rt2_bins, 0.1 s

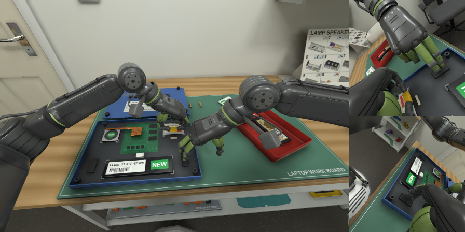R 323 -122 836, 0 -5 -100, 5 100 -5, 88, tips 15 -4 124, 23 98 125, 7 98 126, -10 41 66, -22 39 59. L 423 -49 838, 0 0 -100, 6 100 0, 10, tips 18 -29 107, 18 -63 108, 6 -45 63, -10 -43 55, -22 -42 50. Base. Head -7 43. Camera 104 -11 1206, 72 -9 -68, -12 -99 0

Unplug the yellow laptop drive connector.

0 128 128 128 128 128 128 21 128 128 128 128 128 128 128 128 128 128 128 128 128 128 128 128 128 128 128 128 128 255 128 128 128 128 128 128 128 128 128 128 128 128 128 128 128 128 128 128 128 128
